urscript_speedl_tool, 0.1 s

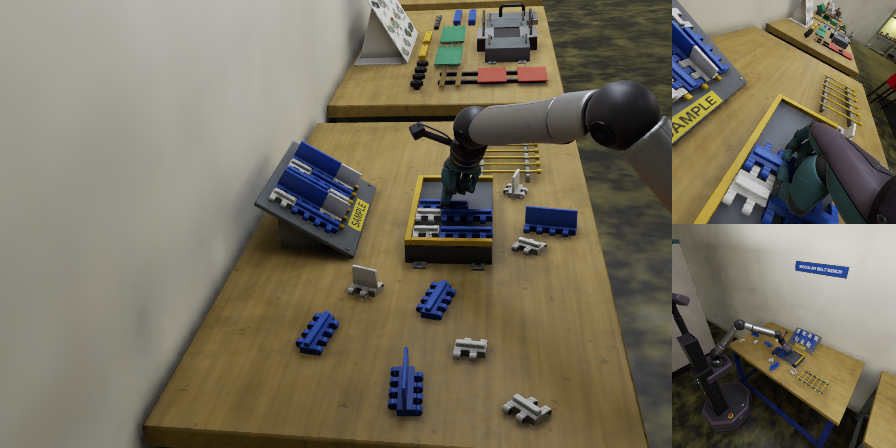R 169 715 1464, -25 97 -4, 18 8 98, 1, tips 18 35 106, 19 57 108, 7 45 65, -10 42 58, -22 42 52. Base. Camera 766, -3 45 89, 100 8 0

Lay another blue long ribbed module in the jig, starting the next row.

speedl(in_tool([0.000, 0.000, 0.000, 0.00, 0.00, 0.00]), a=5)
rq_move(255)
set_thumb([-0.009, -0.024, 0.012])
set_index([-0.003, 0.015, 0.010])
set_middle([0.000, 0.000, 0.000])
set_ring([0.000, 0.000, 0.000])
set_little([0.000, 0.000, 0.000])
set_base([0.000, 0.000, 0.00])
